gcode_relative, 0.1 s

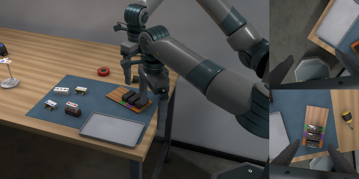R 546 -369 138, 0 0 -100, -88 -48 0, 87. L 593 -108 163, 0 0 -100, 0 -100 0, 128. Camera 909 549 761, -30 -76 -57, -93 36 0

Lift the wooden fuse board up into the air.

T1 G91 G1 X-0.5 Y1.2 Z-9.1
T2 G91 G1 X-0.1 Y-0.3 Z-9.6
